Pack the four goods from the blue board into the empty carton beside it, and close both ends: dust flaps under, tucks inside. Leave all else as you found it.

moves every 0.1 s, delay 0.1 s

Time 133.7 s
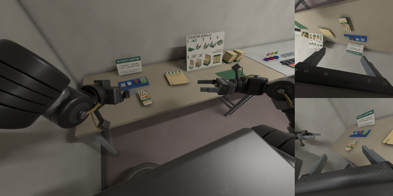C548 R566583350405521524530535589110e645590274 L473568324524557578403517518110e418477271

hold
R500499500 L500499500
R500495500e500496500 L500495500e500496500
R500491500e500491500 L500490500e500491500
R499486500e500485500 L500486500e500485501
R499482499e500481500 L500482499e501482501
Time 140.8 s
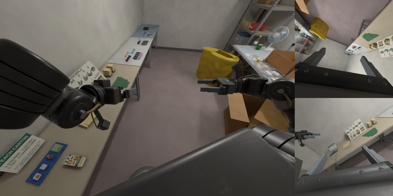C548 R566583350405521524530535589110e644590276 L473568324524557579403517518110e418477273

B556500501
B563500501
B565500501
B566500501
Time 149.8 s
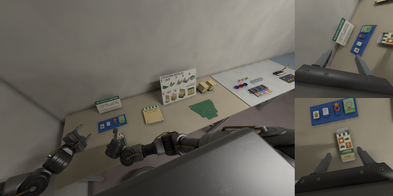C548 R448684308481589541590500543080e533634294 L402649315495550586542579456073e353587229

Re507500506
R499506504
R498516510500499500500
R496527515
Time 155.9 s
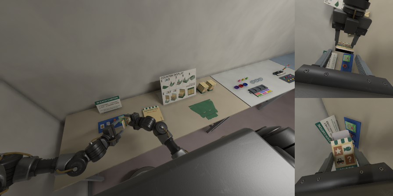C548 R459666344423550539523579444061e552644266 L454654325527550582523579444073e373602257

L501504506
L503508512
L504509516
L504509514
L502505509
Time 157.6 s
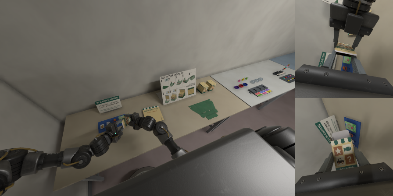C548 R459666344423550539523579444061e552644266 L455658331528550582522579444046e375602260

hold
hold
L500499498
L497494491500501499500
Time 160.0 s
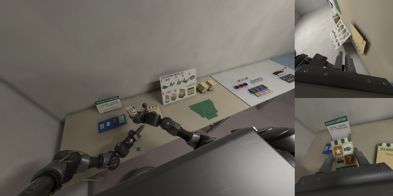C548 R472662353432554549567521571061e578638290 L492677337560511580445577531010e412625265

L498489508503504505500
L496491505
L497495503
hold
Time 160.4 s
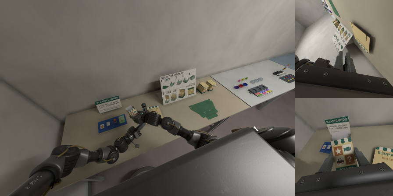C548 R472662353432555549566514574061e579637292 L493674340564512576440569540010e410621269

hold
hold
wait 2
L499498502
L498496503501500501500
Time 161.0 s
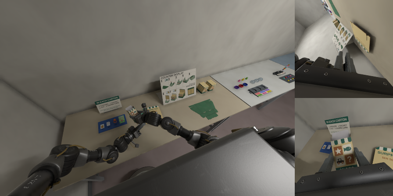C548 R472662353432555549566514574061e579637292 L492674341564512576440569540010e409621269

L495495506503501503500
L494495506506502507500
L493496507509502510500
L495497505512502512500e497499500
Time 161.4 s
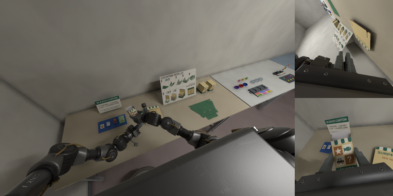C548 R472662353432555549566514574061e579637292 L491672342564512576437565543010e408619271

L496498505514503514500e498500499
L496499504515503516500
L496500504515503517500e500499501
L497503502515503516500e501501499
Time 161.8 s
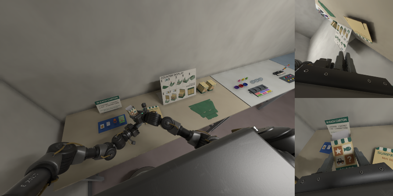C548 R472662353432555549566514574061e579637292 L488671345565511575428540556010e407618272

L498504501514503515500
L498505501512503513497e502502499
L498506501509502510500e502504496
L497508500505501506495e503507493
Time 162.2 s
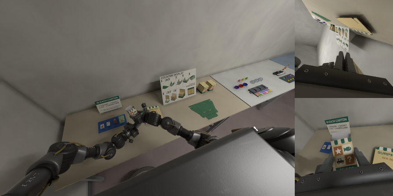C548 R472662353432555550566514574061e579637292 L488673345566511575425517564010e408618271

L496507502
L494505504500500501509
L492503507500500500500
L491502508
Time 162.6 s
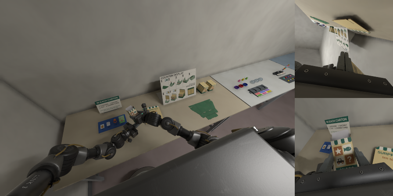C548 R472662353432554549566514574061e579637292 L486675346566511575425509565000e408620270

L491501507
L492499507
L494497506
L496496504
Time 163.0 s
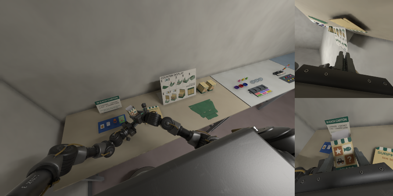C548 R472662353432554549566514574061e579637292 L483676349566511575425510565009e408620270

L499499502
L500502500
L504506495498499498500
L508508490495499495500
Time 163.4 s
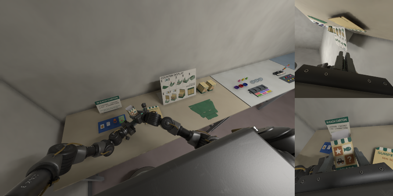C548 R472662353432554550566514574061e579637292 L482675350566511575425510565009e408619270

L512507487492498491500
L513504487489498488500
L514501487487497486500
L512497489487497486500
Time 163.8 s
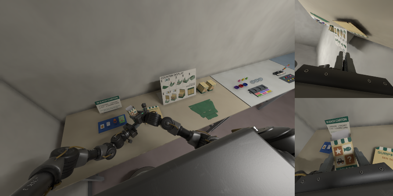C548 R472662353432555549566514574061e579637292 L487678345565511575425527561009e410623266

L509496492490498489500
L504497497494499493500
hold
L501500499
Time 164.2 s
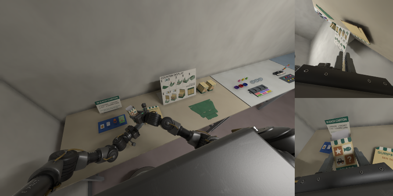C548 R472662353432555549566514574061e579637292 L490677343565511575428543555009e409624265

hold
hold
hold
L499499500501500501504
L499499501503500502500
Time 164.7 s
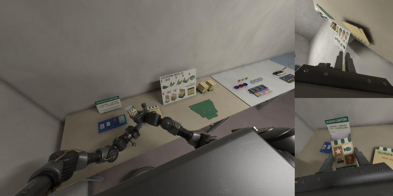C548 R472662353432555549566514574061e579637292 L490677342565511575429544555009e409624265

L497499503505501505500
L496499504507502507500
L496499504508502509500
L497499503508502509500
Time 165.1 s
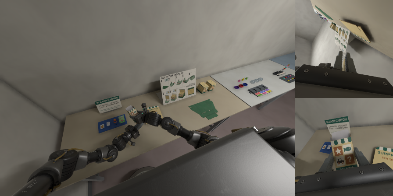C548 R472662353432555549566514574061e579637292 L489676343565511575427536558013e409623266

L497498504510502511500
L496498504512502512500
L497497503511502512500
L498495503507501508500
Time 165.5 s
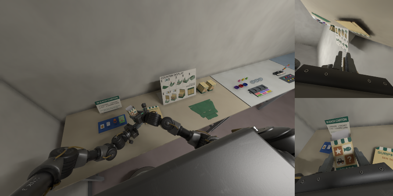C548 R472662353432555549566514574061e579637292 L487676345566511575425517564013e409622267

L499495502496499496500
L500496500486497485500e496500499
L500496500480496478500
L500495501478496476500
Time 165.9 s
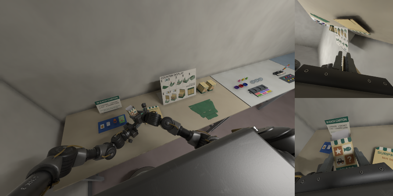C548 R472662353432555549566514574061e579637292 L487674345565511575425521562013e408621268

L499496502481496478500
L499496501484497482500
R500500500 L499499501490498489500
L498500501494498494500
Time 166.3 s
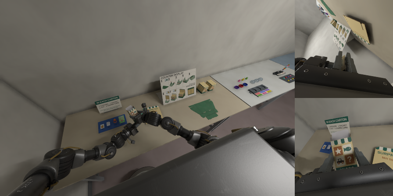C548 R472662353432555549566514574061e579637292 L487673346565511575435559547013e406622266

L498502501496499495500
L498501501495499495500
L499501501494499493500
L499501501493498492500
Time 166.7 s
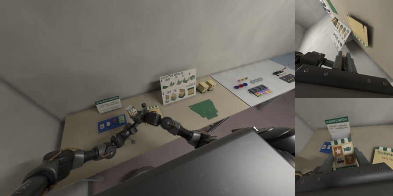C548 R472662353432555549566514574061e579637292 L486673346564512576438566542013e406622265

L498502501494499493500
L498501501496499496500
L497502501
L497502502500500500500
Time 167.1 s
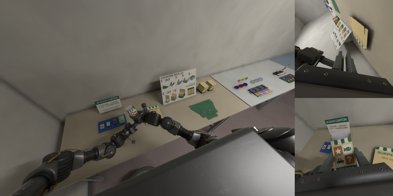C548 R472662353432555549566514574061e579637292 L485674347564512576444574536013e406623264

L497501502
L499500502
L499500501
hold
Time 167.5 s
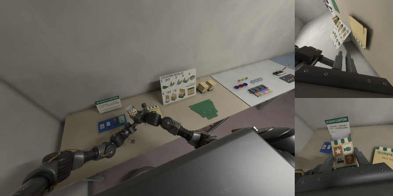C548 R472662353432555549566514574061e579637292 L484674348564512576444575536013e406623264

L500501499
L502502498
L505504494501500502500
L507506492503500503500
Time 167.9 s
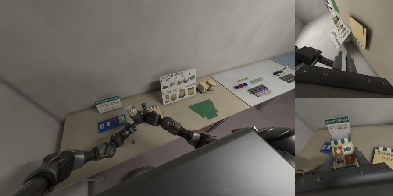C548 R472662353432555549566514574061e579637292 L485675347564512576443574536013e406624263

L507505493503501503500
L505503495502501502500
hold
L501501499
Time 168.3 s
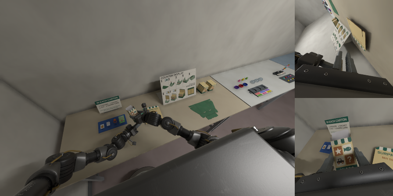C548 R472662353432555549566514574061e579637292 L487676345564512576441571539013e408625263

hold
hold
hold
L492499488500500500527
L483499476
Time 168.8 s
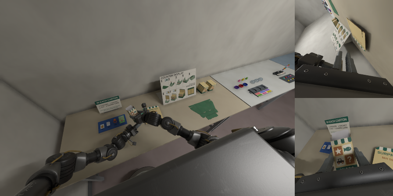C548 R472662353432555549566514574061e579637292 L487676344564512576441571539013e407625262

R501500501503499501500 L472499465498499499500e466495482
R503499501506499501500 L468498463494497496500e463493479
R506500503509499502500 L467501474484493490500
R507499504511498503500 L471504491475489485500
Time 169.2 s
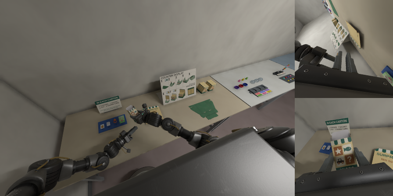C548 R473662354431551551565511575061e580637291 L477676331563514577443575533021e397623256

R509500505514498503500 L473505503471486481500
R511499506516498503500 L475506506470484480500
R512499507517498503500 L475506506471482480500
R512498506518499504500 L475505506472480480500e487493494
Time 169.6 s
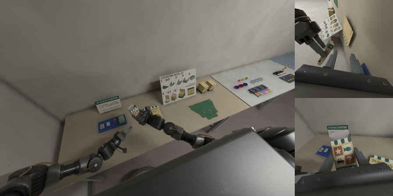C548 R477661356428538558562499578061e584637287 L466678331553529580463592490040e387621250

R511498506519499504500 L474505506473479480500
R512499506519500503500 L474505507474478480500
R512498507519501503500 L474505506476476480500
R512499506518501503500e504499501 L474505506477474480500
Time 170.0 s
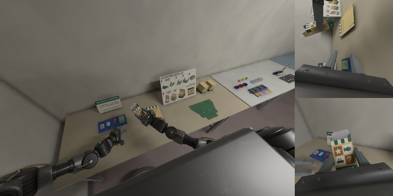C548 R481661359426518564562483577061e587638284 L456680334540545580498587451040e383619247

R512499505518502503500e506495512 L474505505478473480500
R513498506518502502500e505493519 L474505505479472480500
R512498506518503502500e500495517 L475505505481471480500
R512498506517503502500e495498512 L474505505483470481500
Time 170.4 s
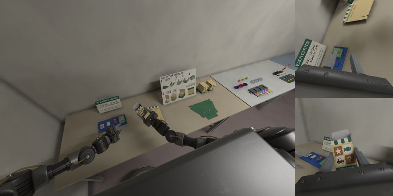C548 R486660361427499568565467569061e589636287 L446682336525559577541565436040e381618245

R510498504515503502500e492500507 L474505505484469482500
R509498503513503502500e491501504 L474504505485468482500
R507499502511503501500 L474504504487467483500
R506500503509502501500 L474504504488466484500
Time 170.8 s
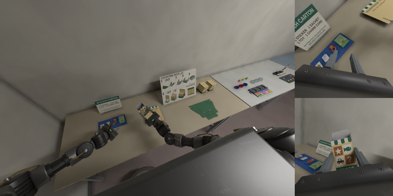C548 R490660363430483569568456558061e587636291 L435684337510570570580537452040e382619243

R505500503507502501500e492502501 L475505504490465485500
R504500502505502501500e494501503 L475504505491464485500
R503500501 L474504504493463486500
L474504504494463487500e520512501
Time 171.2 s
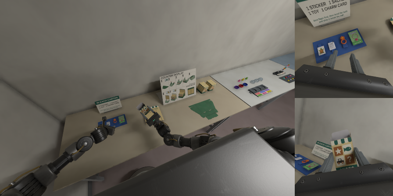C548 R492659364432476569570452552061e583636291 L425686339494579561599514493040e387624242

L476507505496466489500
R500500499 L478511508497471492500
L485515510498482496500
L492516511
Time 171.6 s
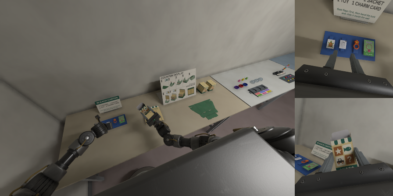C548 R492660364432476569570452552061e583637291 L416689341480584551594500535040e395628243

L497512508
L498505504501500500500
R500499500501500500500
L500500499
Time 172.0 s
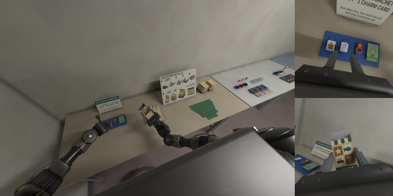C548 R492660363432476569570452552061e583637291 L414693344479584550592500538040e397629246

hold
hold
hold
L499507505
L497513509
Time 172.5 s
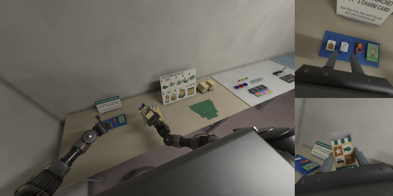C548 R492659364432475569570452552061e583637291 L414694344479584551593500538040e397629246

L497517511
L496517510
L497514509
L497511507
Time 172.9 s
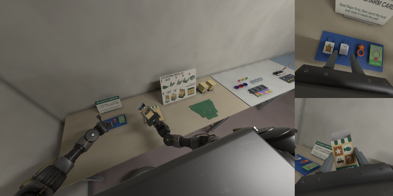C548 R492659364432475569570452552061e583637291 L413699347479584551593500538040e400628250

L498507503
L499504501
hold
hold
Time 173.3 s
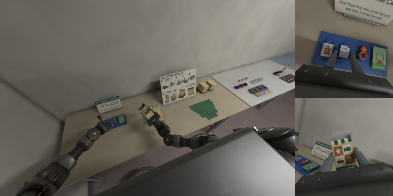C548 R492659364432475569570452552061e583637291 L412703349479584551593500538040e402628253

hold
L500500501500501500497
L500500500500501500496
L500499500500500500500
hold
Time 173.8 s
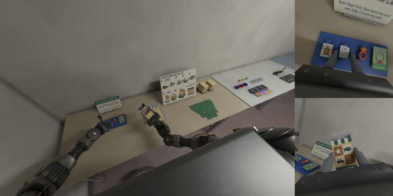C548 R492659364432475569570452552061e583637291 L412703350480584551593500537036e402628253

L500500500500500500497
hold
L500500500500500500497
hold
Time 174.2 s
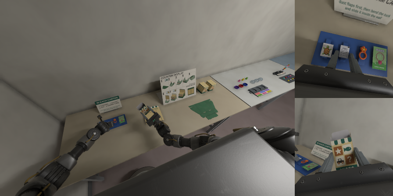C548 R492659364432475569570452552061e583637291 L412703350480584551593500537030e402628253

L500500500500500500497
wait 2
L500500500500500500496
L501494498500500500509
L502483495
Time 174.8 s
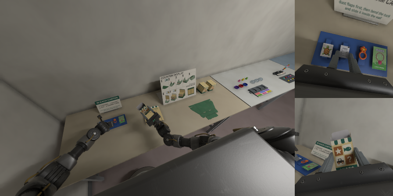C548 R492659364432475569570452552061e583637291 L412703350480584551593500537029e402628253

L506472493500505503500
L514466492499513508500e482493495
L522465494498523515500
L529468497498531520500
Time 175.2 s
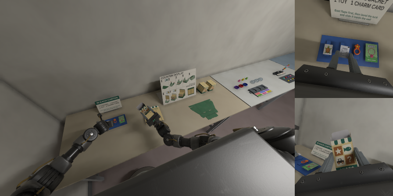C548 R492659364432475569570452552061e583637291 L417690347479582553597510522029e395626250

L533471499498535524500
L534473499498536526500
L534473498497536527500
L533473498497535527500
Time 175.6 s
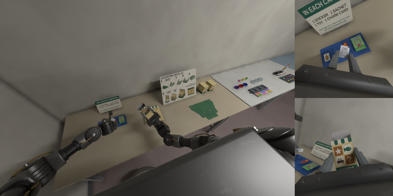C548 R492660364432475569570452552061e583637291 L428680346479578560590539481029e391620256

L534472498497535528500e499474533
L534473498498534529500e504474535
L534473499498533530500e510478533
L534473499498533530500e515483528
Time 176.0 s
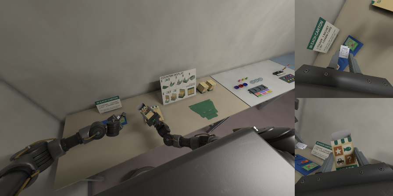C548 R492659364432475569570452552061e583637291 L443668346480571567543568441029e391608271

L534472499498532531500e520488525
L534472498498531532500e524494521
L534472498498530532500
L534473498498529533500
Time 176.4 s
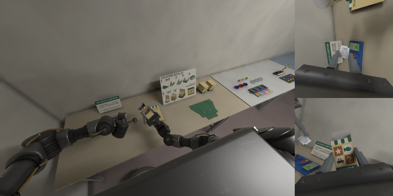C548 R492659364432475569570452552061e583637291 L455658345481566573491573432029e396604279

L536472501499528533500
L540471506499526532500
L542472515499520526500
L542477525500512515500
